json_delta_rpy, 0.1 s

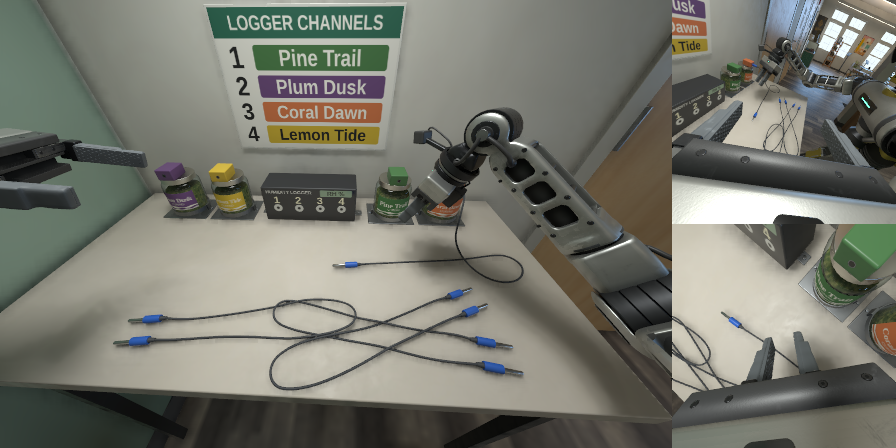R 534 -130 941, 24 36 -90, 82 -57 -1, 28. L 343 284 1114, 20 -96 -19, -97 -22 11, 110. Base. Camera 126 5 1230, 78 5 -63, 6 -100 0

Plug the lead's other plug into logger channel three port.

{"right": {"position": {"x": -5.2, "y": 10.0, "z": -5.3}, "rotation": {"roll": 0.2, "pitch": 0.0, "yaw": 4.2}}}
